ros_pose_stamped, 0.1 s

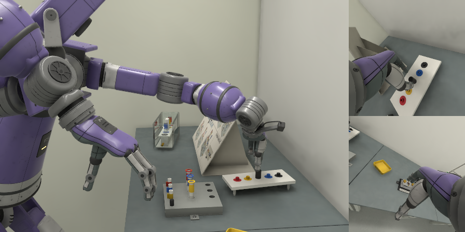R 362 -323 240, 0 0 -100, 100 0 0, 96, tips 15 -12 123, 21 106 124, 4 106 125, -13 107 122. L 649 203 82, 0 0 -100, -17 -99 0, 19, tips 15 -24 125, 15 -71 125, 6 -44 74, -10 -41 66. Base. Camera 562 -918 537, -15 95 -26, 99 15 -2
right_pose: {position: {x: 0.3616, y: -0.3227, z: 0.2401}, orientation: {x: -0.707, y: -0.707, z: 0.000, w: 0.000}}
right_gripper: {position: 0.0960}
right_thumb: {thumb_x: 0.0149, thumb_y: -0.0120, thumb_z: 0.1231}
right_index: {index_x: 0.0211, index_y: 0.1056, index_z: 0.1242}
right_middle: {middle_x: 0.0039, middle_y: 0.1063, middle_z: 0.1253}
right_ring: {ring_x: -0.0125, ring_y: 0.1067, ring_z: 0.1216}
left_pose: {position: {x: 0.6493, y: 0.2029, z: 0.0824}, orientation: {x: 0.996, y: -0.087, z: 0.000, w: 0.002}}
left_gripper: {position: 0.0186}
left_thumb: {thumb_x: 0.0148, thumb_y: -0.0236, thumb_z: 0.1248}
left_index: {index_x: 0.0152, index_y: -0.0707, index_z: 0.1250}
left_middle: {middle_x: 0.0065, middle_y: -0.0435, middle_z: 0.0740}
left_ring: {ring_x: -0.0100, ring_y: -0.0405, ring_z: 0.0656}
base: {forward: 0.0000, left: 0.0000, turn_left: 0.000}

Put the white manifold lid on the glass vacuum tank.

right_pose: {position: {x: 0.3617, y: -0.3227, z: 0.2400}, orientation: {x: -0.707, y: -0.707, z: 0.000, w: 0.000}}
left_pose: {position: {x: 0.6494, y: 0.2029, z: 0.0696}, orientation: {x: 0.996, y: -0.086, z: 0.000, w: 0.002}}
left_gripper: {position: 0.0187}
left_thumb: {thumb_x: 0.0150, thumb_y: -0.0233, thumb_z: 0.1248}
left_index: {index_x: 0.0151, index_y: -0.0708, index_z: 0.1250}
left_ring: {ring_x: -0.0099, ring_y: -0.0404, ring_z: 0.0652}
